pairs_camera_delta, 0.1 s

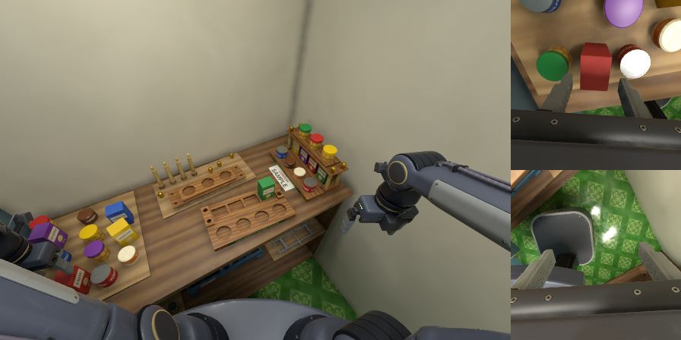R 292 155 533, 0 69 72, 100 1 -1, 110. L -539 276 549, 1 69 73, 97 -17 16, 59. Base. Head 1 46. Camera 726, 0 -69 -73

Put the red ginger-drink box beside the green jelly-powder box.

R: position x=+0 y=+0 z=+0 rotation rx=+0.1 ry=+0.0 rz=+0.0 | L: position x=-2 y=+7 z=+6 rotation rx=-0.2 ry=-0.9 rz=-0.3 | base forward=+0 left=+0 turn_left=+0.0
